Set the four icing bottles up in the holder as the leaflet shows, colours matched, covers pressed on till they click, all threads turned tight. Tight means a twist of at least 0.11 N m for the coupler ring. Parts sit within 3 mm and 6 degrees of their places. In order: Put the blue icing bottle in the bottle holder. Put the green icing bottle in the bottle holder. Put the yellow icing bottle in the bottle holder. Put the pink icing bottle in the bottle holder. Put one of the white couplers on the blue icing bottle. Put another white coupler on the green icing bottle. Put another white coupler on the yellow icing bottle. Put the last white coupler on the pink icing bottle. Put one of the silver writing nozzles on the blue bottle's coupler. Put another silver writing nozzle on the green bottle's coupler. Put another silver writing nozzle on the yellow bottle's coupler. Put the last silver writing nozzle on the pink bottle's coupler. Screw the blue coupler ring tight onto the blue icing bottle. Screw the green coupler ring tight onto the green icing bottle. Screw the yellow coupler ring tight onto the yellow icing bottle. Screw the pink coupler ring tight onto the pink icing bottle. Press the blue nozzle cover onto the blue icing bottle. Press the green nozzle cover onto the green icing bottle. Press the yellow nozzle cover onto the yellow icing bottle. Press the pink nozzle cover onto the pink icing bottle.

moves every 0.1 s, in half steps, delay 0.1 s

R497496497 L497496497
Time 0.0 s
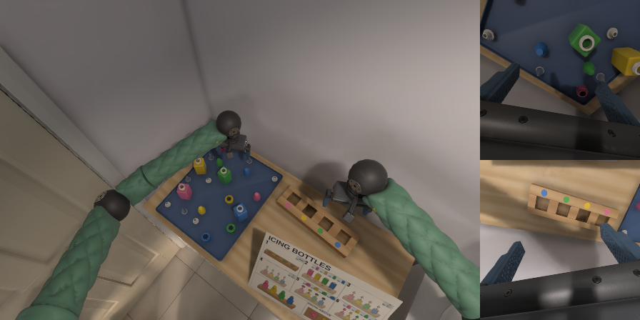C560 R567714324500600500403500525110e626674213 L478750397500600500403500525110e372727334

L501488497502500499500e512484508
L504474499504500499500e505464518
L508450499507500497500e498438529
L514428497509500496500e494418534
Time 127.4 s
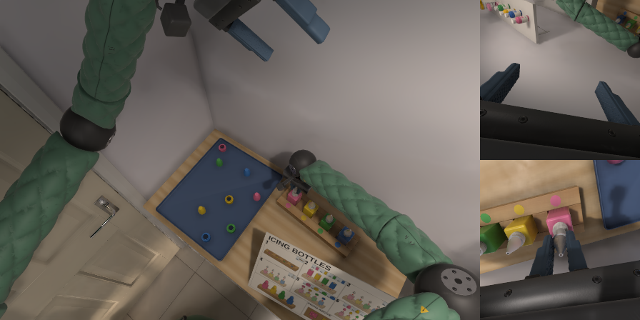C560 R538758359500600500427500569018e584646254 L513565330572567481452568556110e399629346

R497522497
R497520499
R497516499
R497512499500500500512
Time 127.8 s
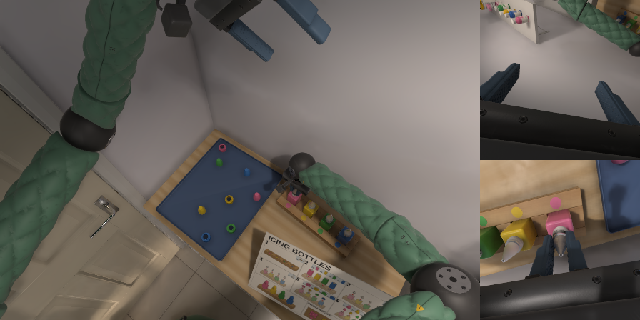C560 R538762359500600500427500569018e583649255 L514565329572567481452568556110e399629346

hold
R499500496
hold
hold
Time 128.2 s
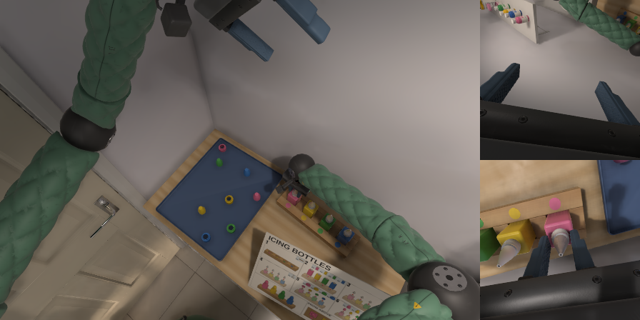C560 R538765359500600500427500569030e583650255 L513565330572567481452568556110e399629346

hold
hold
R477500492
R455502483e487506522
R426506471e486506525
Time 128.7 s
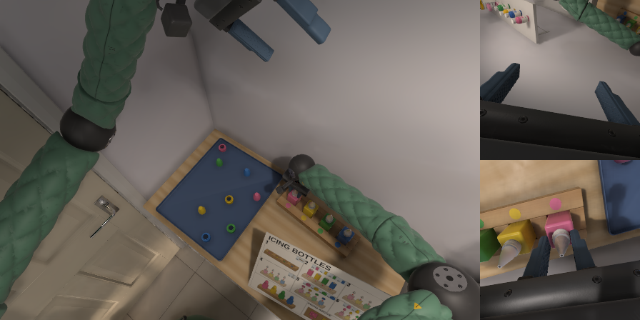C560 R537765359500600500427500569030e583650255 L514565330572567481452568556110e399629346

R406508462500500500518
R393510458
R391512457
R390514455
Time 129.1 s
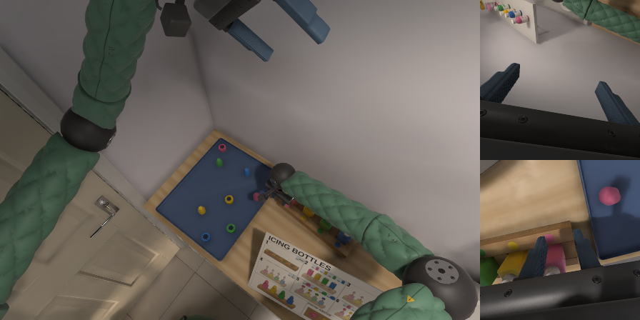C560 R516768351500600500427500569048e580651260 L513565330572567481452568556110e399629346

R392514454500500500500e472520539
R388514456e466522545
R391512457e464524546
R387514454e461532548
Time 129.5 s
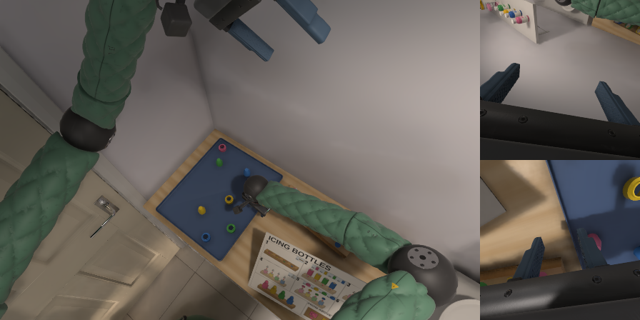C560 R494771342500600500427500569048e574655268 L513565330572567481452568556110e399629346

R391512457e459530548
R388512456e455532550
R388514456e451534551
R393514456
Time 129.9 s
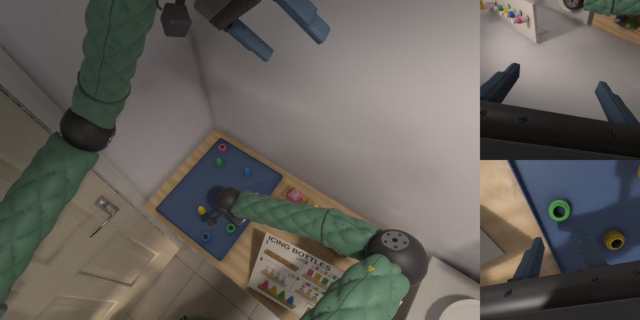C560 R474774334500600500427500569048e568659275 L513565330572567481452568556110e399629346

R395516455
R406516462
R424520470
R449520479
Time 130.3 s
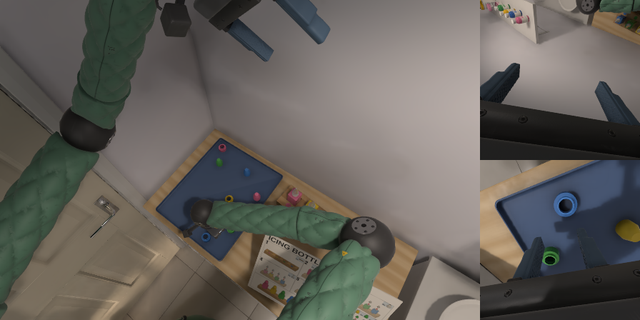C560 R453778325500600500427500569048e558666285 L513565330572567481452568556110e400629346

R472520488
R489512494
hold
hold
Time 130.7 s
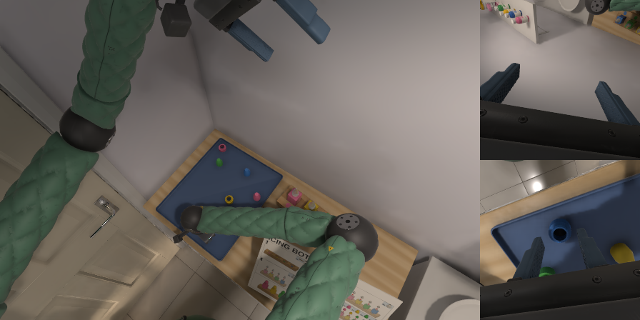C560 R446782323500600500427500569048e553671288 L513565330572567481452568556110e400629345

hold
R497514497
R497532497
R497538497
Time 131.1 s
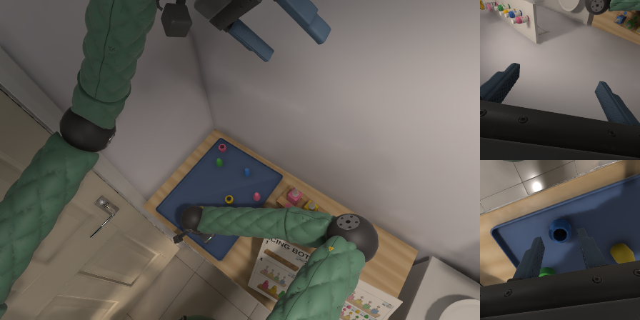C560 R446783323500600500427500569048e553671288 L513565329572567481452568556110e400629346

R497530499
R499516498e493508503
hold
hold
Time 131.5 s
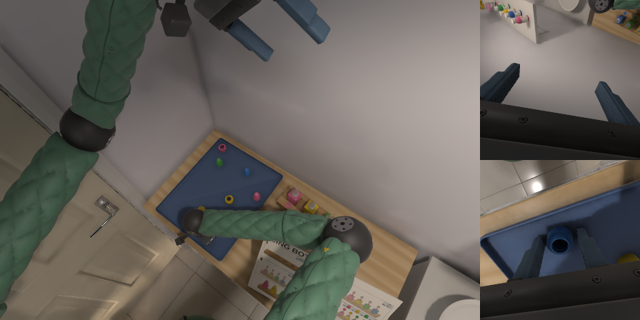C560 R446790323500600500427500569048e551675288 L513565330572567481452568556110e400629346

R497498499500500500475
hold
hold
hold
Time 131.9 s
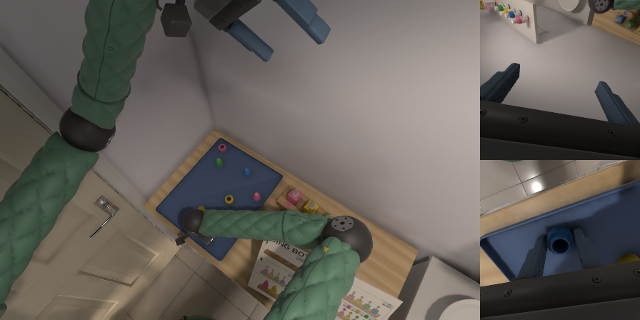C560 R446790323500600500427500569035e551675288 L513565330572567481452568556110e400629346

hold
hold
R501496497
R513488501
R530478505
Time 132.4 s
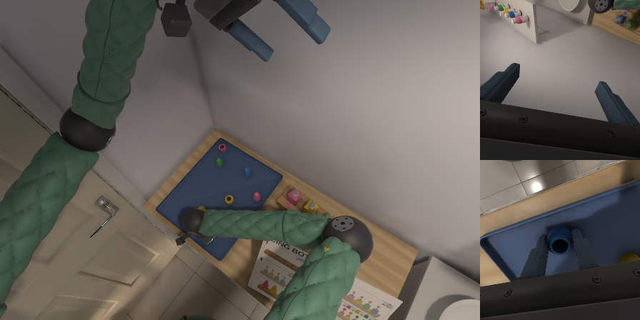C560 R447789323500600500427500569035e551675288 L513565330572567481452568556110e400629346

R554462513
R576450518
R587444520
R590444521e552448458
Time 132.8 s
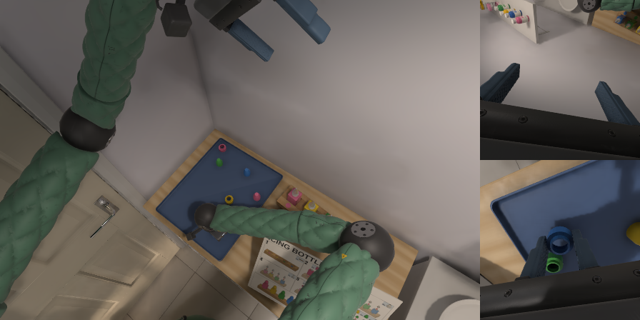C560 R460782326500600500427500569035e559668282 L514565330572567481452568556110e400629346

R590444521e550446457
R590442523
R587444520
R592442520
